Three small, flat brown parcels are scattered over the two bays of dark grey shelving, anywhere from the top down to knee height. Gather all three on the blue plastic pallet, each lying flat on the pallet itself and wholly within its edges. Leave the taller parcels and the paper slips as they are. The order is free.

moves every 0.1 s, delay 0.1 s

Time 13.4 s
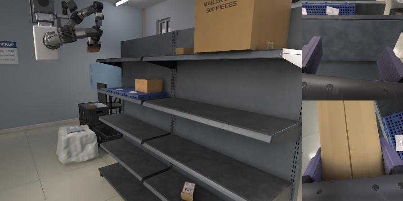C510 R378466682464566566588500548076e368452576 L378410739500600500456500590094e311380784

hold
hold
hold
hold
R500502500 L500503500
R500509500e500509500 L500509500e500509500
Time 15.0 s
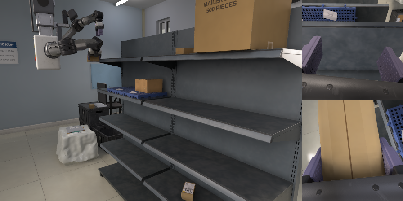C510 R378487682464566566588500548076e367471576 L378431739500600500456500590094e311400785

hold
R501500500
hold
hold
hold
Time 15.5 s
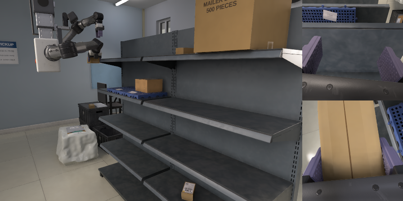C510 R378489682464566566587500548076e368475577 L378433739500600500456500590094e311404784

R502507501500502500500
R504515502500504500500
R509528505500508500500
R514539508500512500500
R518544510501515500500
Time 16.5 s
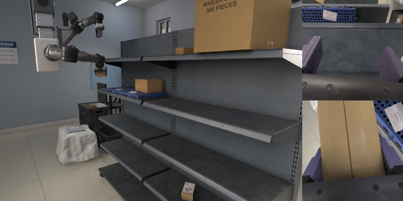C510 R393520690491566574599501512076e370483579 L378434739500600500456500590094e311404784

R534528516500518499500
R536526517500518500500
R538523518500519500500e518513523
R539520519500519500500
R541516520500519499500
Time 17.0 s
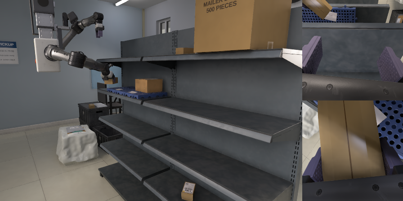C510 R411536699517567573597501477076e378491589 L378434739500600500456500590094e311404784

R543514520500519499500
R544510520501519499500
R546507521501519500500
R548504522500519500500e516514539
R549502523500519499500e516511542
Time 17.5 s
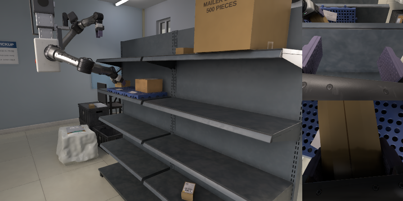C510 R434543710540566563584501445076e387501605 L378434739500600500456500590094e311404784

R548499522500519499500e514511543
R543499520500517500500e512509542
R533503515500513499500e508507534
R523508510500510499500e504507525
R512510505
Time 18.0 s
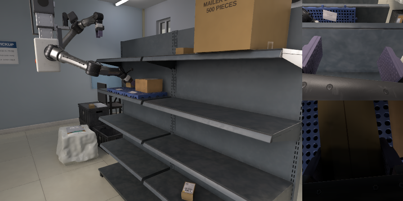C510 R457545721558567547563500422076e393506627 L378434739500600500456500590094e311404784

R505507502500502500500
R502503500
hold
hold
hold
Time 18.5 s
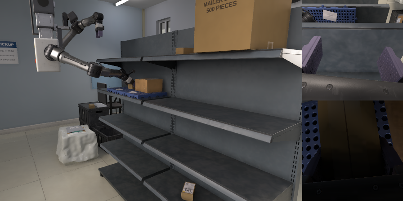C510 R460548722560567544559500419076e394508631 L378434739500600500456500590094e311404784

R500500500
R500501500
R500503500
R500503500500500499500
R500503500
R500504500
R500504500
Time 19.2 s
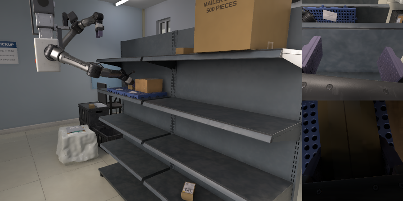C510 R460550722561566544559500419076e393509631 L378434739500600500456500590094e311404784

R500503500
R500504500
R500505500
R500500500500500500500
hold
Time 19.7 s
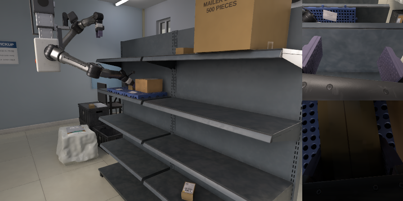C510 R460551722561566545559500419076e393510631 L378434739500600500456500590094e311404784

hold
hold
hold
hold
R500500500500500500510
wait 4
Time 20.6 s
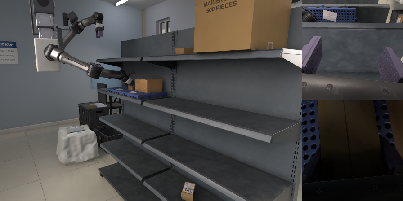C510 R460551722561566545559500419084e393510631 L378434739500600500456500590094e311404784

hold
R499499498
R494495495
R488489491
R480483485
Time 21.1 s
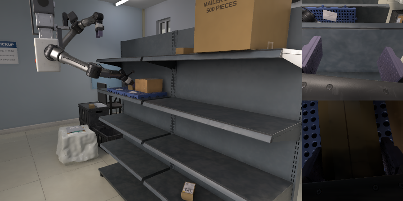C510 R459549721561566545559500419086e393509629 L378434739500600500456500590094e311404784

R474479479
R470482473499499500500
R469487469500497501500e488487459
R470492466500496501500e485486457
R470496464500496500500e482487458
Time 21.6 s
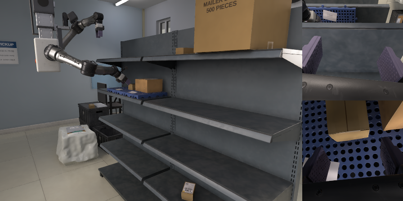C510 R443540707559566546561500421086e388505612 L378434739500600500456500590094e311404784

R470498464500496500500
R470498464500496500500
R470498464500496500500
R470499464500495501500
R470500464500495501500
